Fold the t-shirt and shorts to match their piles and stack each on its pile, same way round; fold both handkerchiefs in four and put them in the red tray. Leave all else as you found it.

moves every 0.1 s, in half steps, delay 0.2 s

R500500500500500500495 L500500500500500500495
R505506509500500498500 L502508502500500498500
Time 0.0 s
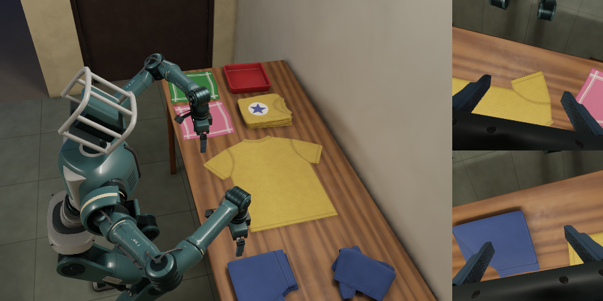C545 R526808452500600500473500596110e476764397 L494792552500600499474501597110e449749613

R510514519503500494486 L505522507503500494490
R520528536503500488500 L513542513503500488500
R528538551504500480489 L518558520504500482489
R534546560504500478500 L519568524506500479500
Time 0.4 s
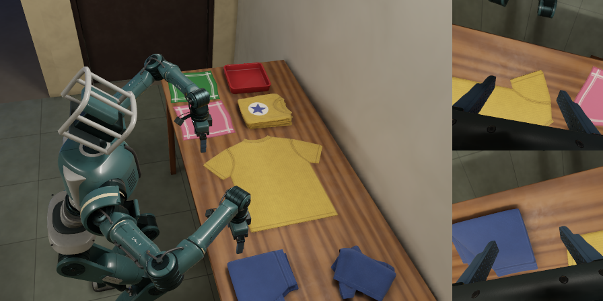C545 R527810454503600501473499596095e477764398 L495796553503600500474500597095e449750614

R535548564507500477488 L519572524507500477488
R535548564507500477500 L519572524507500477500e489524523
R535548564507500477487 L521572525507500477487e492524519
R535546564507502477500 L522570523507500477500e494528517
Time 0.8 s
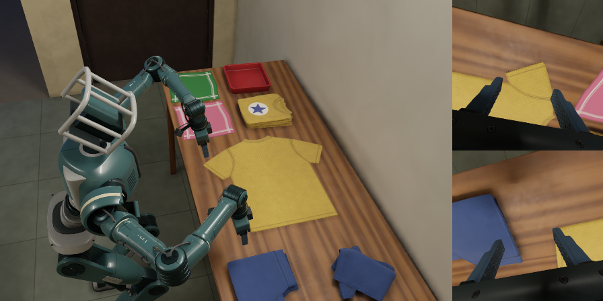C545 R534820467518598505473500596075e482765402 L499810558518598505474500597074e448755619

R535548564507502477489 L521570525504500478489e494532517
R535544562507500477500 L519566524504500478500
R534542560506500479493 L518564522506500479494
R530538552506500481500 L516558518506500481500
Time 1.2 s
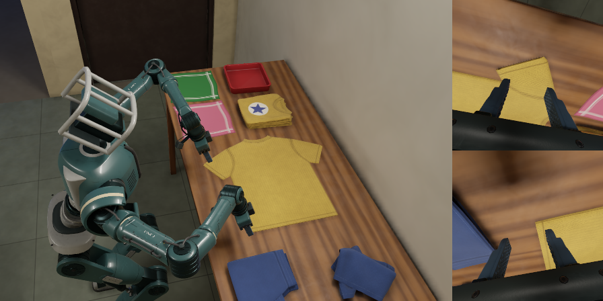C545 R542830481534594509474500597055e488767409 L504825563534594509474500597054e446761622

R525532543504500482500 L514548516504500484497
R519524532504500486500 L511536513503500488500
R511516523503500490500e510504517 L507524509503500492500
R507508511e506496515 L504512504501500494500
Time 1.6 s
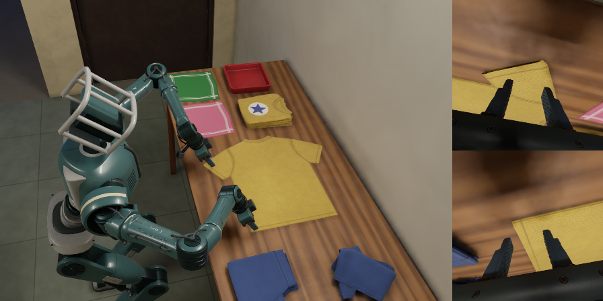C545 R548838492546588512474500597048e495771418 L507837568546588512474500597046e446769625

R504500504500500498497e502496504
R500500500500500500497 L500500500500500500500
R500500500 L500500500
hold
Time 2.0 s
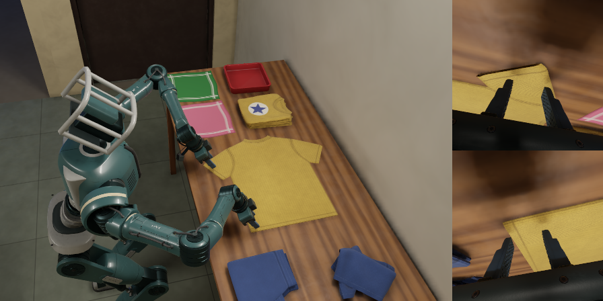C545 R548839493548587513474500597045e496770420 L507839568548587513474500597046e446770625

hold
R500500500
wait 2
R500508500 L502508500
R500516502 L502516500
R500522502 L502522500
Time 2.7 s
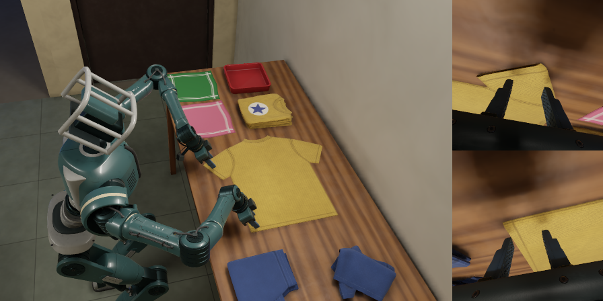C545 R549839493548587513474500597045e496770420 L507839568548587513474500597046e446770625

R500520502 L500520500
R500516500 L502516500
R500512500 L502510500
L500508502
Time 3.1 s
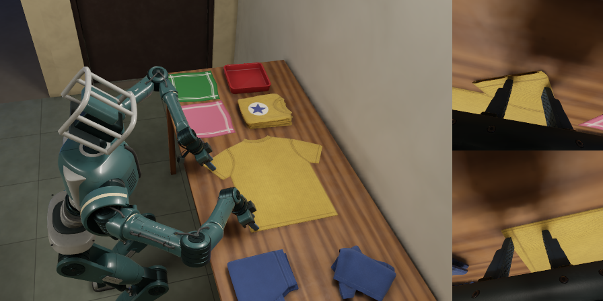C545 R548843494548587513474500597045e496772420 L508843568548587513474500597046e447772625

hold
hold
R500504504500500500494 L500508500500500502493
R497504506500500500490 L500506500500500502490
R497504508500500500490 L500506502502500502490
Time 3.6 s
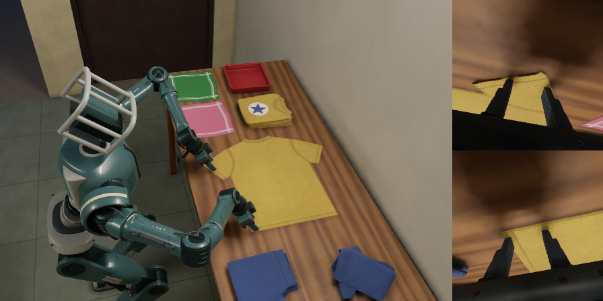C545 R548844494549586513474500597045e496773420 L508843568549586512474501597046e447772625

R497504506500500502490 L500506502502500500490
R499504506
R499504506500500502494 L498506502500500502492
R497504508
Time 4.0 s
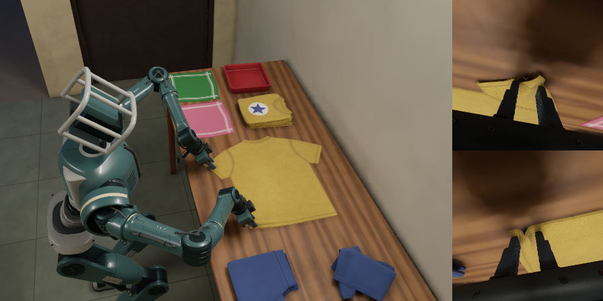C545 R548844495548586513474500597025e497773421 L508843568549586512475500597027e447772625

R497504508500500500493 L500506502500498502493
R497504508
R497504506500500500494 L500506502502500502494
R497504510500500500494 L500506502502500502494
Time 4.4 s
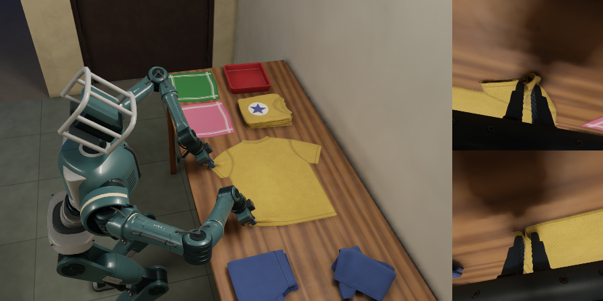C545 R548844496549586513474500597012e497773422 L508843568549586512474501597013e447772625

R497504512
R497504510500500502500
L498506502
hold
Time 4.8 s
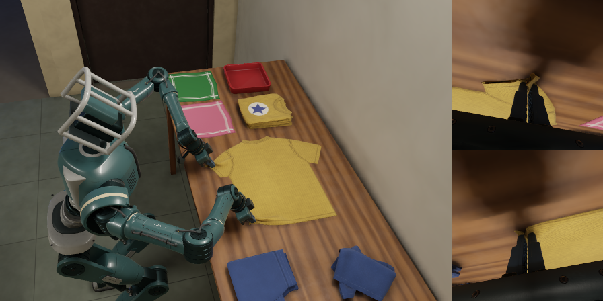C545 R547844498549586513474500597004e498773424 L508843568549587513474500597005e447772625

hold
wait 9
R500500500500500502500 L498498502500500502500
R500496500500500504500 L500488502500500504500
R500486500499500506500 L504472500499500506500
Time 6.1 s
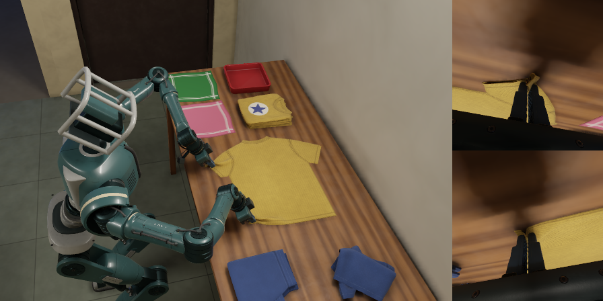C545 R547844498549586513474500597004e498773424 L508843568549586513474500597005e447772625

R502478500499500508500 L506456501499500508500
R504474500497500508500 L510450503497500510500
R506476503497500510500 L514450504497500510500e497466494
R508476503496500514500 L517450506496500514500e499466492
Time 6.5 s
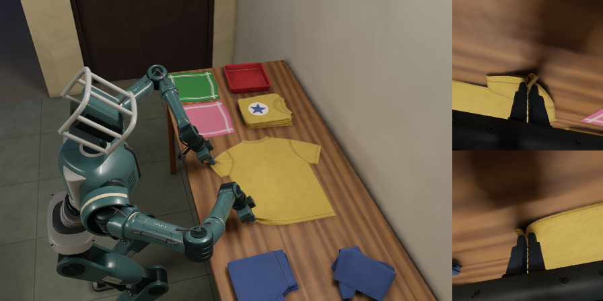C545 R548841498545588512475500597004e498771424 L509838568545588512474500597005e446769625

R510476503496500516500 L524450505496500516500e505476489
R511476505496500518500 L529452507496500518500
R513478506496500518500 L533456510496500518500
R516482504494500517500 L537458510494500515500
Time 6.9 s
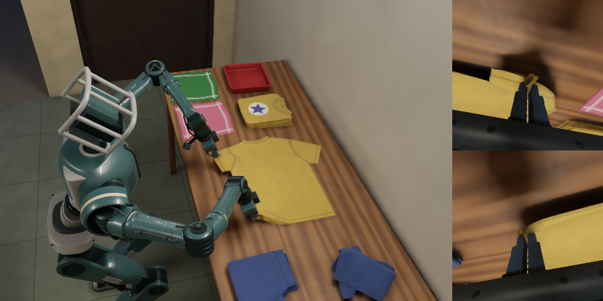C545 R549836498537592510475500597004e499769427 L512827569537592510474500597005e446763623

R517484506494500517500 L541462511494500515500
R519484506496500518500 L545466513496500518500
R519486506496500518500 L547468513496500518500
R521488506496500518500 L549474513496500518500
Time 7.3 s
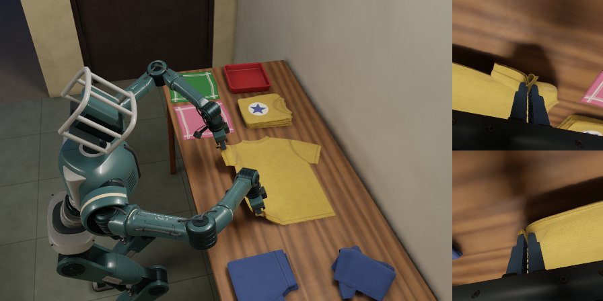C545 R553832500525597506474500597004e501768433 L520818571525597506474501597005e450761619

R521490506494500515500 L549480513496500518500
R521492506494500515500 L551486516496500518500
R521494506496500516500 L551488516496498516500
R519496506497500512500 L547490513497498512500
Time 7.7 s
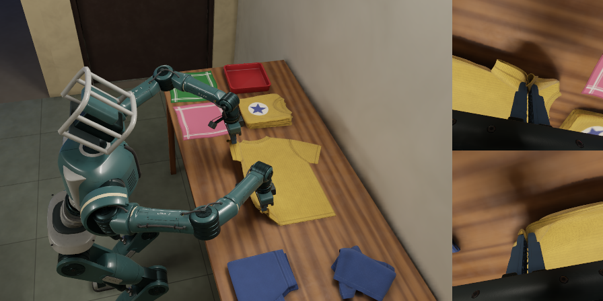C545 R557829501512599503474500597004e503768442 L530812574512599503475500597005e458761610

R516496504497500510500 L539494510499500510500
R510498503499500508500 L527498507499500506500
R508500503500500504500 L517500506
L510500503500500500500
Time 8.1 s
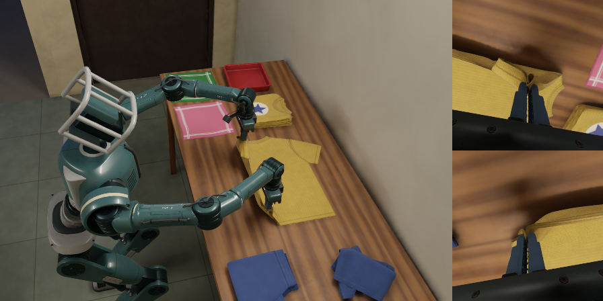C545 R561828502502600500474500597004e504770452 L540810576501600500475500597005e467763596

L504498502
hold
hold
hold
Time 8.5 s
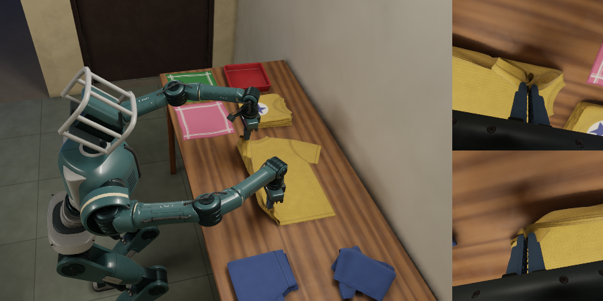C545 R562828502500600500474500597004e504771455 L542810577500600500475500597005e469764592

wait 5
R498500500 L496500500 B501500500
R494500497 L494500499 B503500500
R490500497 L492500499 B505500500
R488500497 L488502497 B506500500
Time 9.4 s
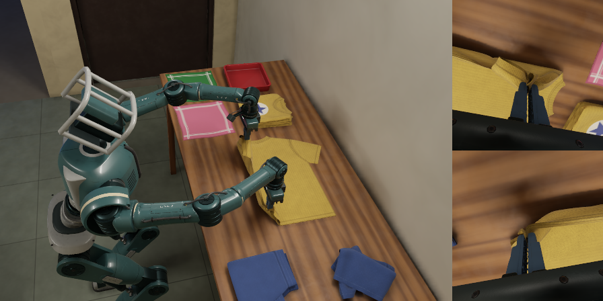C545 R562828502501600500474500597004e504771455 L542810577500600500474500597005e468764592

R486500496500500502500 L484500496 B508500500
R482500496 L480500496 B509499500
R480502496 L480500496 B510499500
R477502493e497490475 L477500493500500502500 B512499500
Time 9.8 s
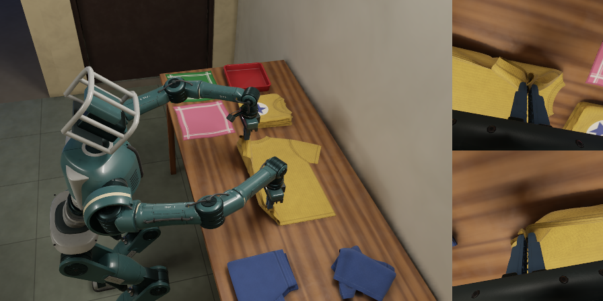C545 R562828502500600500474500597004e507770452 L542810577501600500474500597005e469763597

R475500493e495488473 L475498493 B513500500
R475500493e495490473 L472500495 B514500500
R471500493 L471500493 B515500500
R469500492 L471500493 B516499500
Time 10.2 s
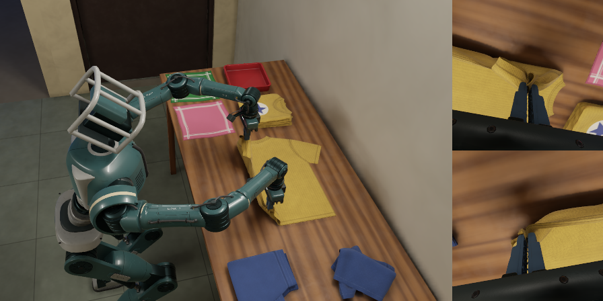C545 R562828502500600500474500597004e512768447 L542810577500600500474500597005e472762604

R469502492 L469502492 B516499500
R469500492 L469500492 B517499500
R467500492 L466500494 B517500500
R469500492 L469500492 B517500500
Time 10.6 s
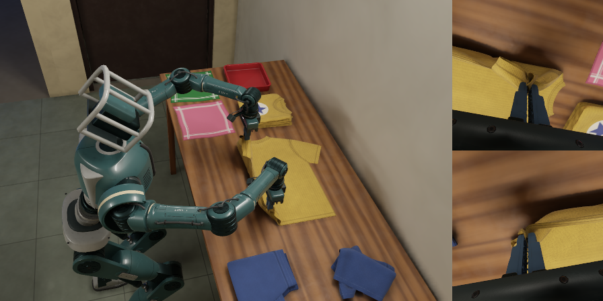C545 R562828502500600500474500597004e516767443 L542810577500600500474500597005e474761610

R469502492 L467500492e482488518 B517499500
R469500492 L467498492 B517499500
R469500492 L469500492 B516499500
R471500493 L470500495 B515500500
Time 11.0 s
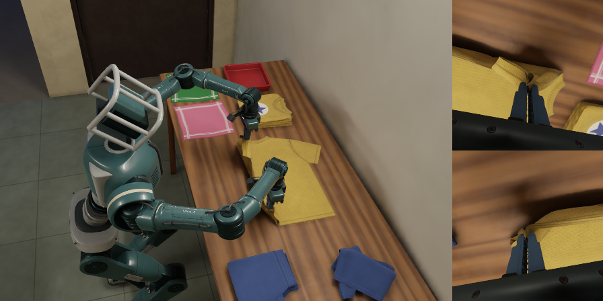C545 R562828502500600500474500597004e522766440 L542810577500600500474500597005e477760616

R471500493 L473500493 B514500500
R473500493 L473500493 B514500500
R474500495 L475500493 B513499500
R478500496 L478500496 B512499500
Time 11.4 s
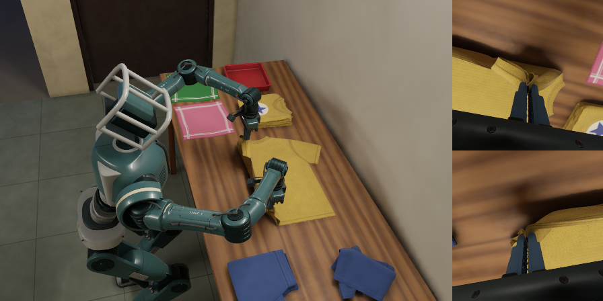C545 R562828502500600500474500597004e526766437 L542810577500600500474500597005e480759621

R481500494 L480500496 B510499500
R482500496 L482500496 B509500500
R486500496e495490493 L486500496 B508500500
R490500499e496490498 L488500497 B506500500
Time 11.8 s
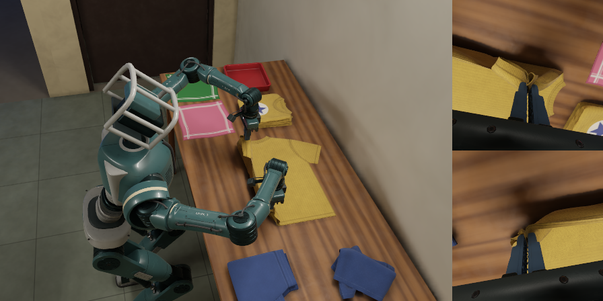C545 R562828502500600500474500597004e530765435 L542810577500600500474500597005e483759624

R492500499e498496498 L492500497 B504500500
R494500497498500500500 L494498499 B502500500
hold
R498500500 L498500500 B501500500
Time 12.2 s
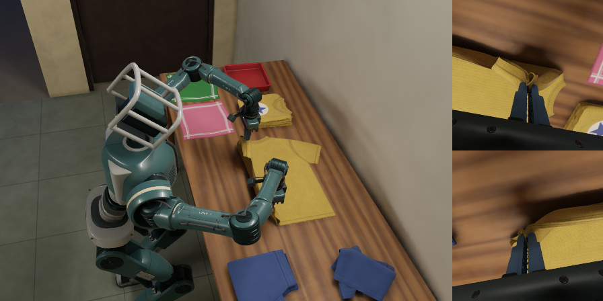C545 R562828502500600500474499597004e532764435 L542810577499600500474500597005e485759626

R496500500 L496500498 B502500500
R494500499 L496500498 B503500500
R494500499 L494500499 B503500500
R492500497 L492500499 B504500500
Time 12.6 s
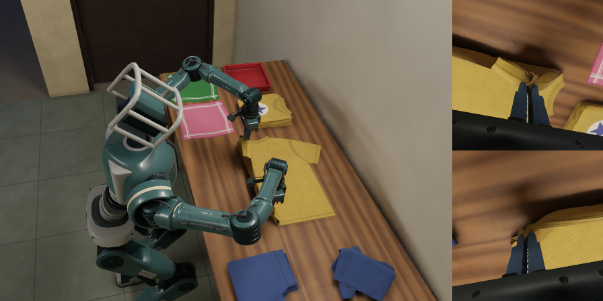C545 R562828502500600500474500597004e533764435 L542810577499600500474500597005e485759626

R490500497 L490500499 B505500500
R488500497 L488500497 B506499500
R486500498 L486500496 B507499500
R486500496 L484500496 B508500500
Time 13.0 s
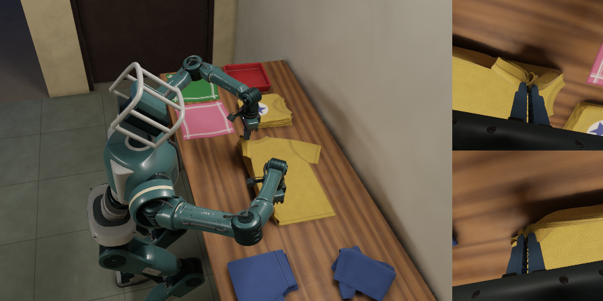C545 R562828502500600500474500597004e534764434 L542810577499600500474500597005e486759627

R484500496 L484502496 B508500500
R482500496 L482502496 B509500500
R482500496 L481500494 B509500500
R482500496 L482500496 B510500500
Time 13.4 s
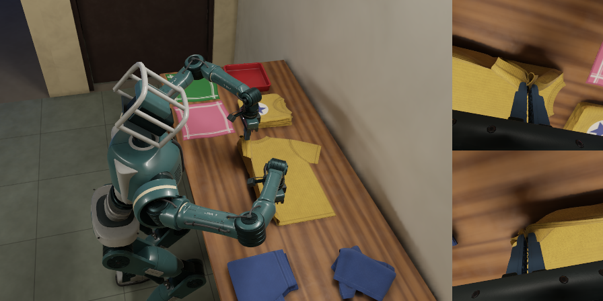C545 R562828502500600500474500597004e536764433 L542810577499600500474500597005e487758629

R480500496 L480500496 B510499500
R479500494 L480498496 B511499500
R479502494 L479500494 B511499500
R478500496 L478500496 B511500500
